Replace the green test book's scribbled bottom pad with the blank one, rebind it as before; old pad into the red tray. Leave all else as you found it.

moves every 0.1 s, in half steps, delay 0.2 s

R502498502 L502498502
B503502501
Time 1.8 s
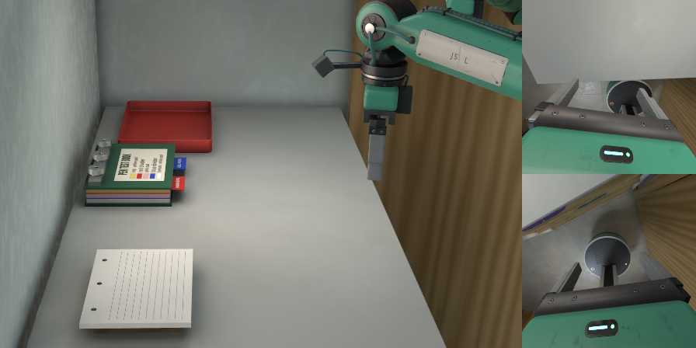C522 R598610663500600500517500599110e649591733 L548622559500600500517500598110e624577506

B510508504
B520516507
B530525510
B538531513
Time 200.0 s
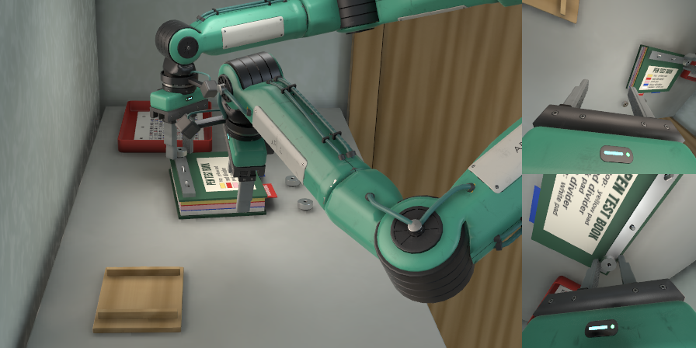C522 R466653636500600500438500421035e551585676 L495636562493592537483462591075e551611469

R502498498500476500500
R504498500500496500500
hold
hold
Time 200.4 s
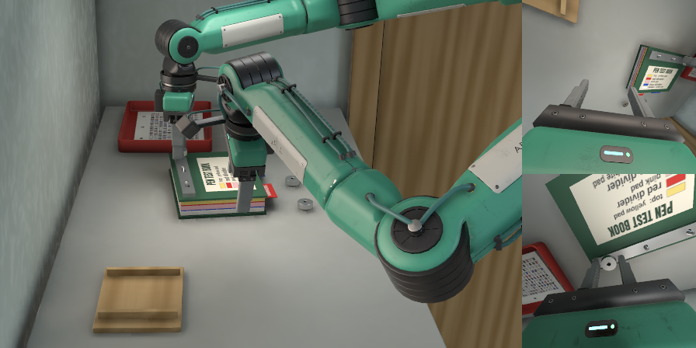C522 R466652636500600500498500400035e550584676 L495636562493592537483462591075e551611469

R502498498500550500485
R502498498500600500500e496506490
R502498500500616500500
R502498500500620500500
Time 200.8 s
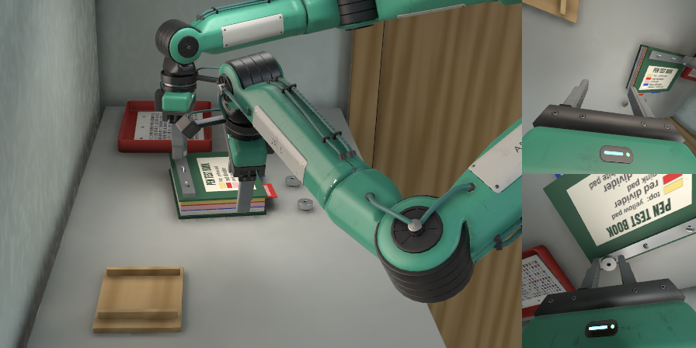C522 R466652636500600500483500401035e550584676 L495636562493592537483462591075e551611469

R502498500500620500500
R502498500500620500500e500510492
R502498500500620500490
R502498500500618500500
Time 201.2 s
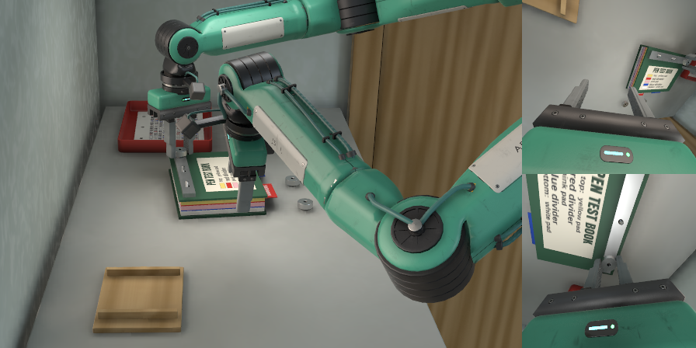C522 R466652636500600500419500442027e551586675 L495636562493592537483462591075e551611469

R502498500500620500500
R502498500498620500500e498510490
R502498500498618500500
R502498500500618500500
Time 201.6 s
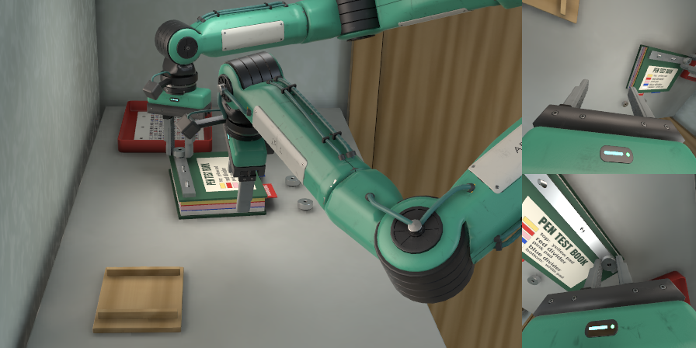C522 R466652636500600500404500528027e551589675 L495636562493592537483462591075e551611469

R502498500500618500500
R504498500500618500500e498512488
R504498500500618500500
R504498500500620500500
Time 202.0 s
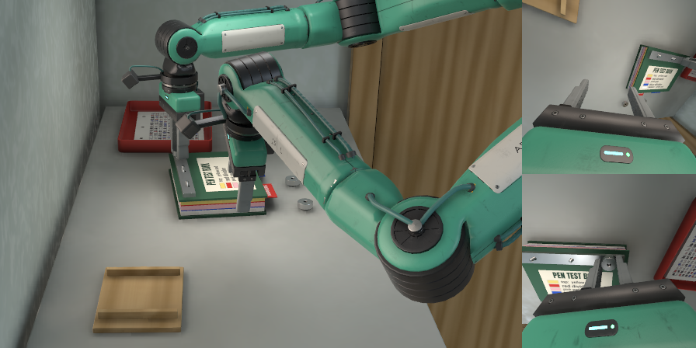C522 R466652636500600500472500596027e552592674 L495636562493592537483462591075e551611469

R504498498500620500500
R502498498498612500500e498512488
R502498498498578500500
R502498500500542500500
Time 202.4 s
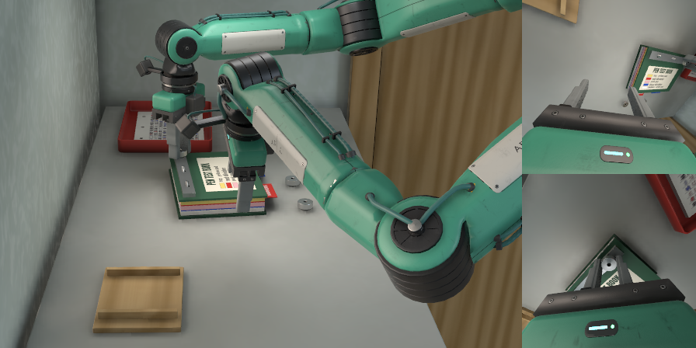C522 R466652636500600500558500582027e553596672 L495636562493592537483462591075e551611469

R502498500500522500500
R504498500500520500500
R502498500500520500500
R502498498500520500500
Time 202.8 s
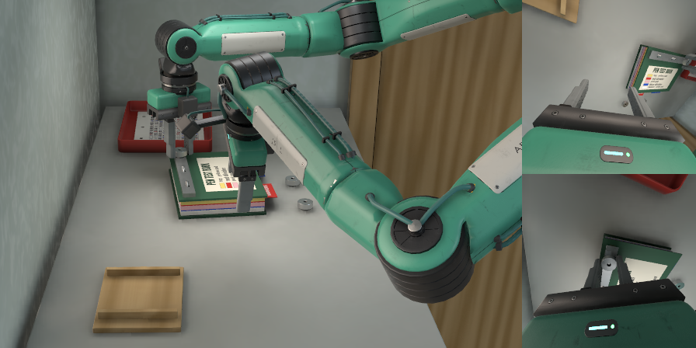C522 R466653636500600500586500552027e553597671 L495636562493592537483462591075e551611469

R502498498500520500500
R502498498500520500500
R502498500500520500500
R504498500500518500500
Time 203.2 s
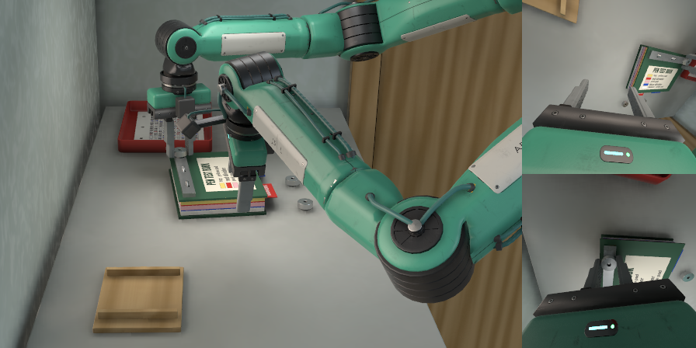C522 R466652636500600500592500540027e553598671 L495636562493592537483462591075e551611469

R504498500500520500500
R502498498500520500500
R502498498500520500500
R502498498500520500500
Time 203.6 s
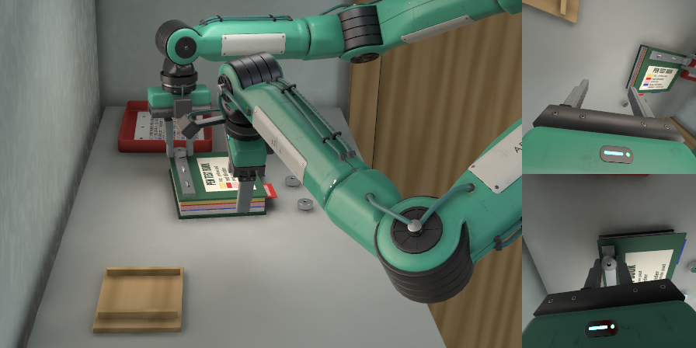C522 R466652636500600500596500527027e554598670 L495636562493592537483462591075e551611469

R502498500500520500500
R502498500500520500500
R502498500500520500500
R502498498500520500500e496496496
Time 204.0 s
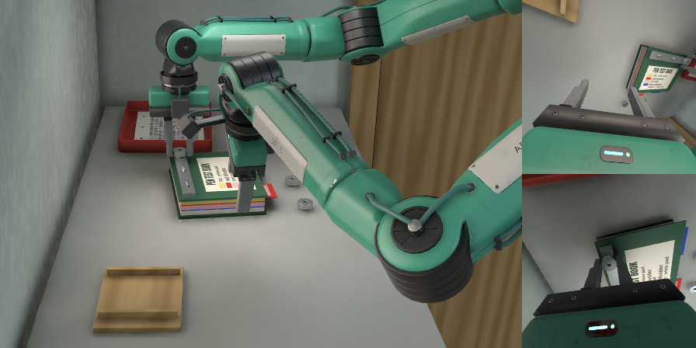C522 R466652636500600500599500510027e554599670 L495636562493592537483462591075e551611469

R502498498500520500500
R502498498500520500500
R502498500500522500500
R502498500500522500500
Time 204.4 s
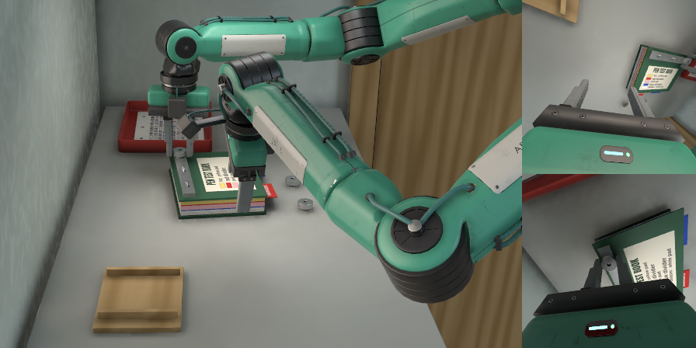C522 R466652636500600500600500495027e554599670 L495636562493593537483462591075e551612469

R502498500500520500500
R502498498500520500500
R502498498500520500500
R502498500500492500500
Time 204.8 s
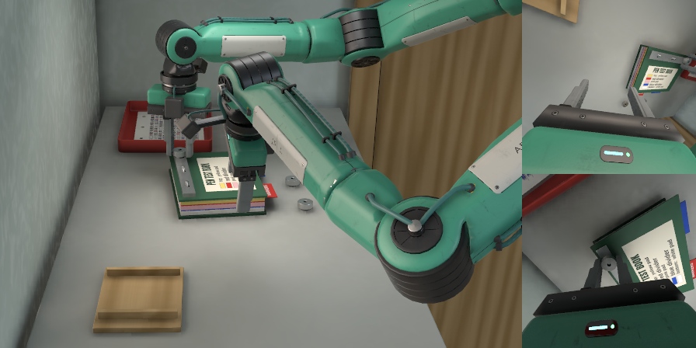C522 R466652636500600500598500480027e554600669 L495636562493592537483462591075e551612469

hold
hold
hold
hold
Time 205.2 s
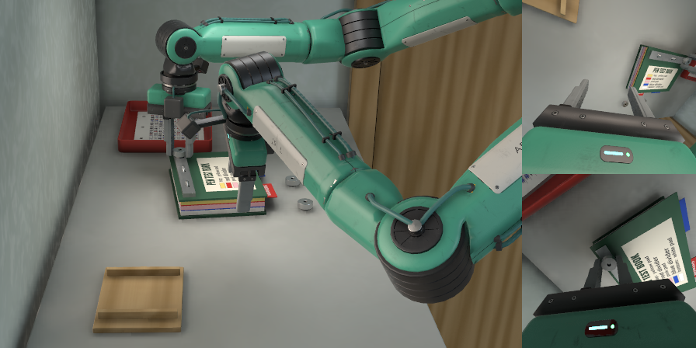C522 R466652636500600500598500479027e554600669 L495636562493592537483462591075e551611469

R502498500500500500515
hold
hold
hold
R504484498500496500503
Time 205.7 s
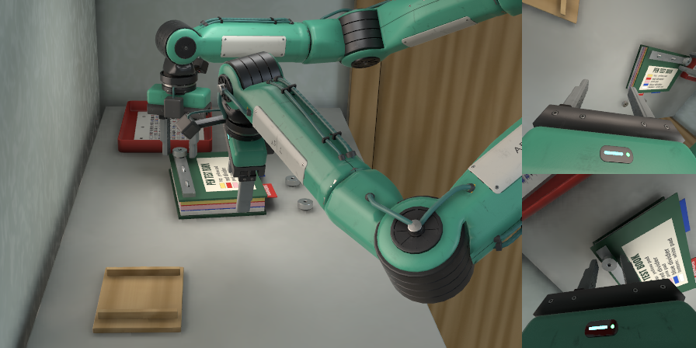C522 R466653636500600500598500479042e554600669 L495636562493592537483462591075e551612469

R504464498500492500500
R510454494500470502500
R526462485500436502500
R545478477500412500500e511490528
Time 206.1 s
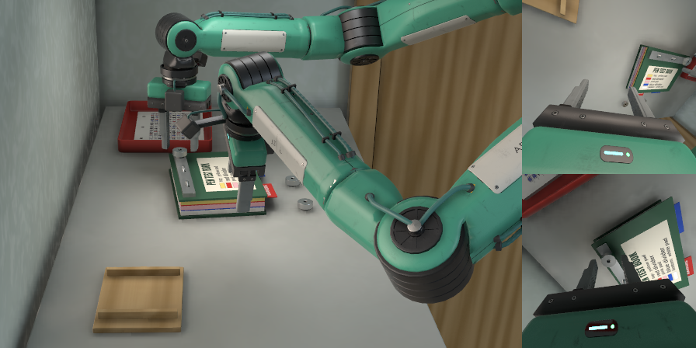C522 R467648636500600500599500485045e554599670 L495636562493592537483462591075e551611469

R559494470502404500500e519496533
R565500464500400500500e521500531
R569504462500400498500
R567502464500402500500
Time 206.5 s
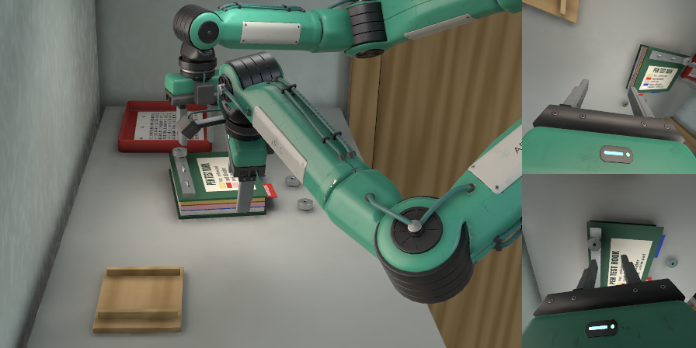C522 R477644631499600500587501549045e557597677 L495636562493592537483462591075e551612469

R569502462500400500500
R569502462500400498500
R567504464500400498500e509490518
R567504464500400500500
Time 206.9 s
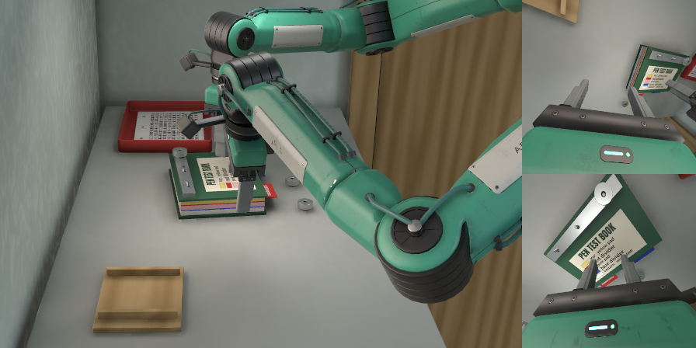C522 R492645623499600500529500596045e562598683 L495636562493592537483462591075e551612469

R567502464500400500500
R569502462502400498500
R569502462502400498500
R567502462500400500500
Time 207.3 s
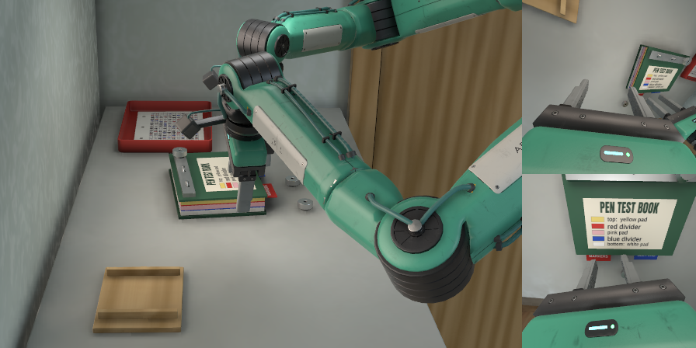C522 R506646615500600500455500589045e565596688 L495636562493592537483462591075e551612470

R567502464500400500500
R559512468500400500500e496490502
R545526475500400498500e494492500
R526536485500412498500e496498496
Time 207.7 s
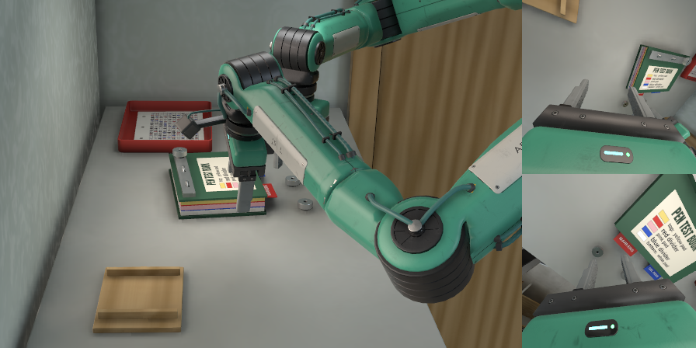C522 R521647608500600500406500534045e565595689 L495636562493592537483462591075e551612470

R510538492500432500500e498502496
R504528498500456500500
R502512500
R502502500
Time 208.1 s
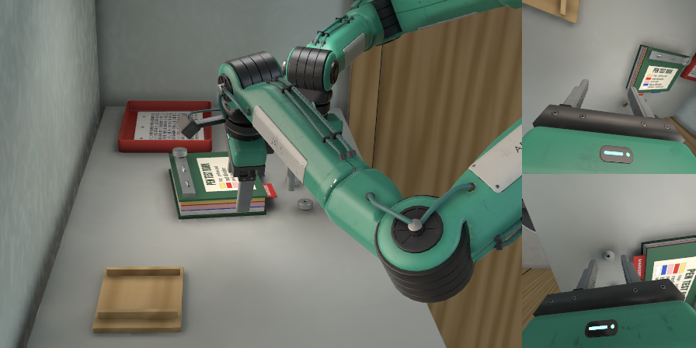C522 R526655605500600500403500475045e565594689 L495636562493592537483462591075e551611470

hold
R502498500
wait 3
R502498502
hold
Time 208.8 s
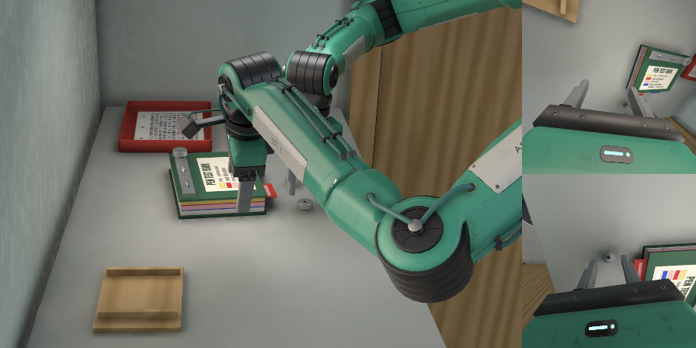C522 R526656605501600500404501471045e565594689 L495636562493592537483462591075e551611470

hold
hold
R502514498
R504532498
R504536498
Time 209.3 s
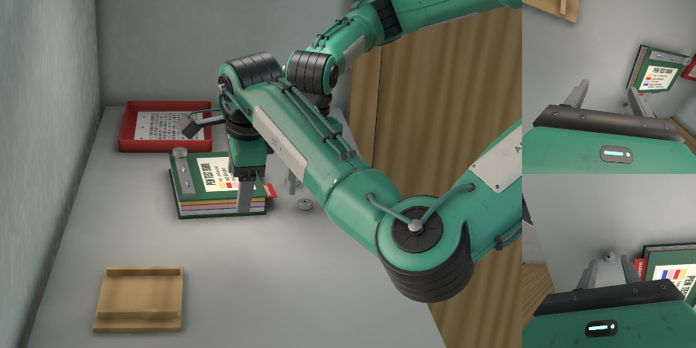C522 R526656605501600500404501471045e565594689 L495636562493592537483462591075e551611470

R502528498
R500516500
hold
hold
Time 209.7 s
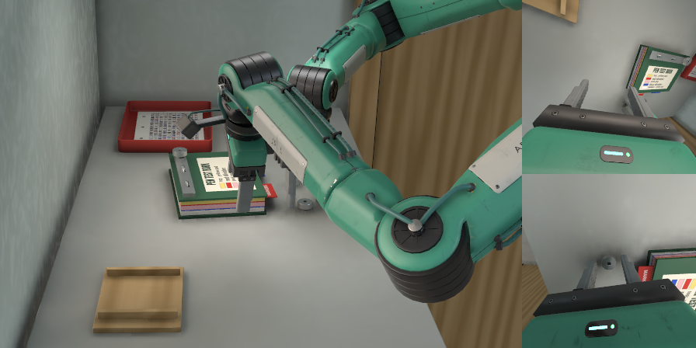C522 R526663605501600500404501471045e566597688 L495636562493592537483462591075e551611470

R502498498500498502477
hold
R502498500500500500500
hold
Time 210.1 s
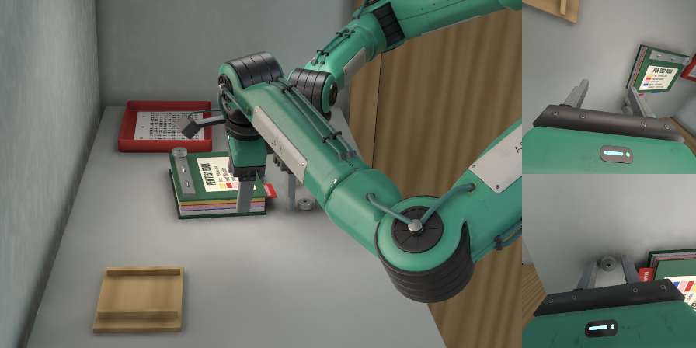C522 R526664605500600500404500471036e566597688 L495636562493592537483462591075e551611470

hold
R502498498500500500492
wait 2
R502498500
R502494500
R502474500500496500500
R502448500500486500500
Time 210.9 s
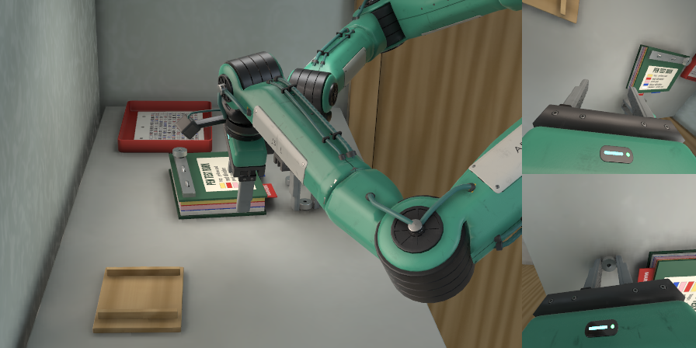C522 R526664605500600500404500470027e566597688 L495636562493592537483462591075e551611470

R498422498500460500500
R486410496500434502500
R450432496502420502500
R414468495502418500500
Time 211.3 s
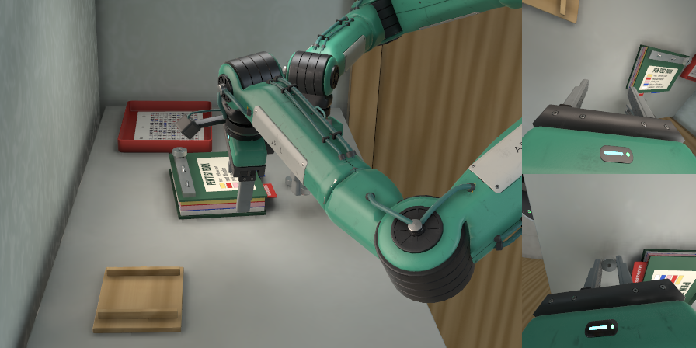C522 R525654605500600500410500457027e564593690 L495636562493592537483462591075e551611470

R394488493500420498500
R390494493500422500500
R390494493500422502500
R392494493500422502500
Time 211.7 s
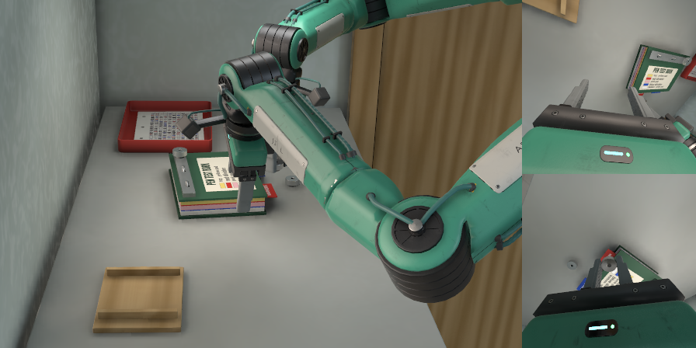C522 R509645604501600500451500413027e556584684 L495636562493593537483462591075e551611470

R392496493500422502500e454476435
R398500493500426504500
R424510496500438502500
R458520499500452502500
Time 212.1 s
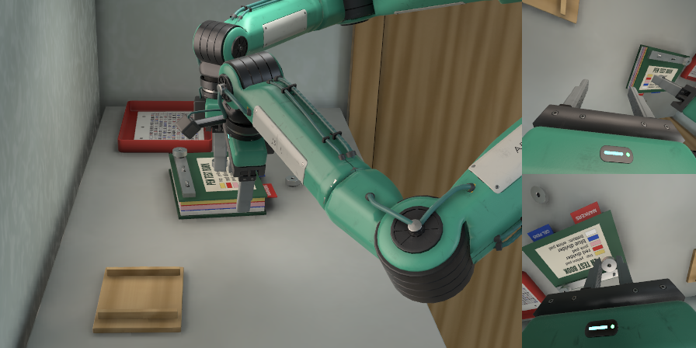C522 R487644603501600500500500400027e546580672 L495636562492593537483462591075e551612470

R484516500500472502500
hold
hold
R502498500
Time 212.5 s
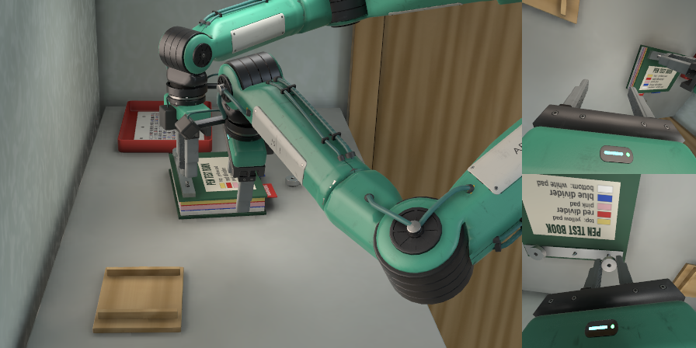C522 R473647602500600500543500410027e542579663 L495636562493592537483462591075e551612469

R502500500
R502506500
R504514502
R504516502
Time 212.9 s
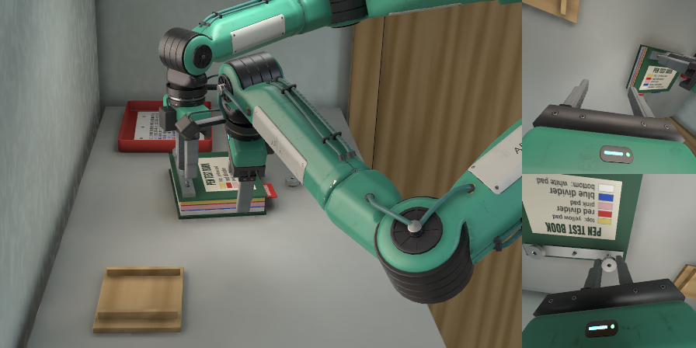C522 R473648602500600500543500410027e542579663 L495636562493592537483462591075e551612469

R504512500
R502506500
hold
hold
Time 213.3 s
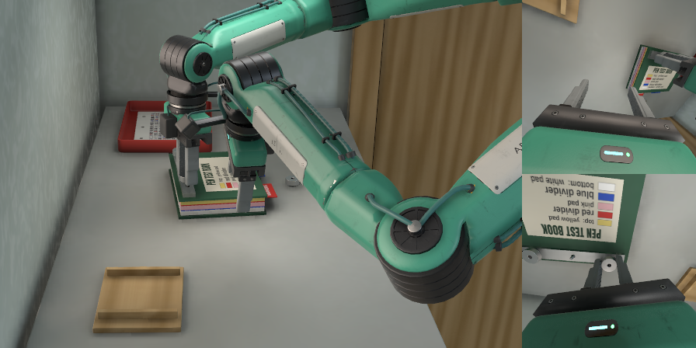C522 R473651602500600500543500410027e543581663 L495636562493592537483462591075e551612469

hold
R502498500500548500506
R502500500500596500500
R502502500500612500500e500510492
R502500500500614500500
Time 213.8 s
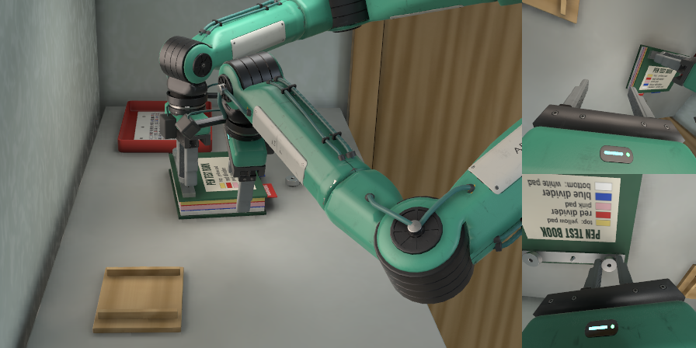C522 R473651602500600500530500404027e543582663 L495636562493592537483462591075e551612469

R502498500500612500500
R504498500500614500500
R504498500500614500500e500510492
R504498500500614500500
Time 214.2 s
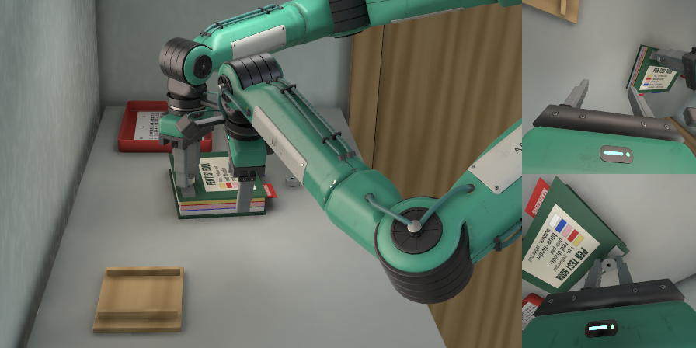C522 R473652602500600500457500410027e543584662 L495636562493592537483462591075e551612469

R504498500500614500500
R504498500500614500500
R504498502500614500500e500510492
R504498502500612500500
